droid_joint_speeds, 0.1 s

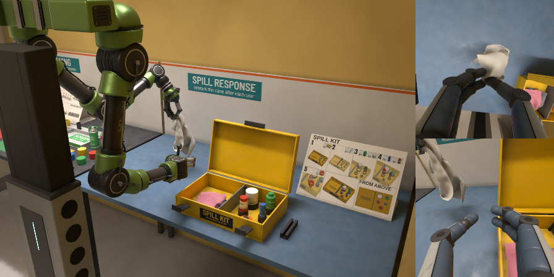R joints 5 -21 102 81 -53 9, 513 -141 1013, 95 13 -30, 14 -99 0, 22, tips 0 -20 145, 12 19 146, -12 19 146. L joints -8 36 78 38 -94 107, 693 71 1135, 15 0 -99, 6 -100 1, 0, tips 0 8 145, 12 -6 147, -12 -4 146. Torso joints 796. Base. Camera -726 -1048 1736, 78 50 -38, 54 -84 -1

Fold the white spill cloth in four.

[0.14, -0.02, -0.06, 0.08, -0.37, -0.28, 0.83, 0.000, 0.000, 0.000, 0.000, 0.000, 0.000, 0.000, 0.000, 0.000, -0.13, -0.25, 0.67, -0.13, -0.01, 0.32, 1.00, 0.000, 0.000, 0.000, 0.000, 0.000, 0.000, 0.000, 0.000, 0.000, 0.000, 0.000, 0.000, 0.00]
